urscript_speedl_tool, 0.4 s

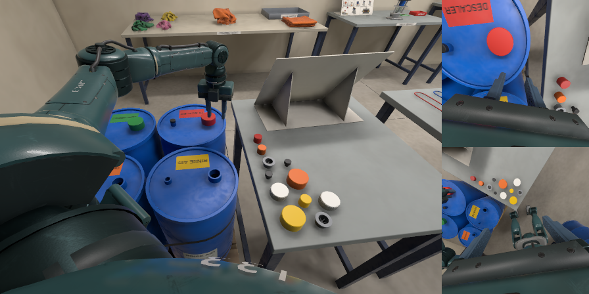R 212 24 242, 0 100 0, 77 0 -64, 110. L -16 413 598, 0 100 0, 98 0 -20, 41. Base. Head 40 44. Camera 501, 0 69 72, 100 0 0

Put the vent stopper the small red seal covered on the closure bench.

speedl(in_tool([0.000, 0.000, 0.000, 0.00, 0.00, 0.00]), a=5) # right
rq_move(0) # right
speedl(in_tool([0.020, -0.225, 0.002, 0.01, -0.01, -0.34]), a=5) # left
rq_move(160) # left
set_base([0.000, 0.000, 0.000])
set_head([0.00, 0.00])
